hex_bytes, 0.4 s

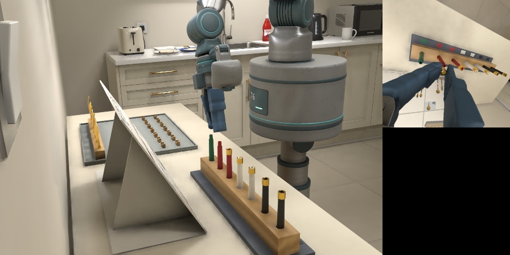R 56 284 896, 10 95 -29, 30 -30 -90, 11. Base. Camera 444, -1 30 95, 100 4 0

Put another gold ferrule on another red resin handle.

8017E67FF800800800FF4800800800
